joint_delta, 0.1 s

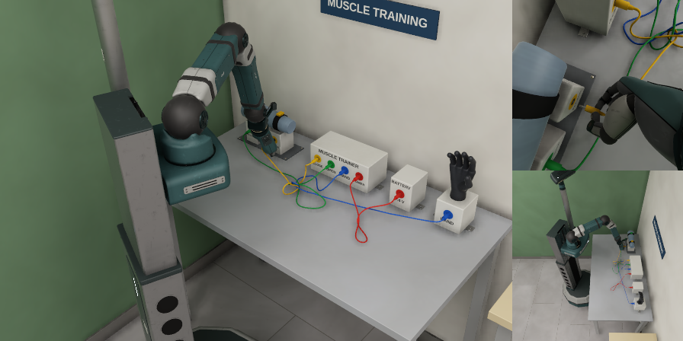R joints -46 70 90 0 132, 465 435 51, 13 77 -62, 21 -64 -74, 1, tips 18 35 106, 19 56 108, 6 45 62. Torso joints 799. Base. Camera -283 -1299 1228, 31 77 -56, 91 -41 -6

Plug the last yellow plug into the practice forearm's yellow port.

R502506486499524499t501504499i501496498m500500500 B500500500
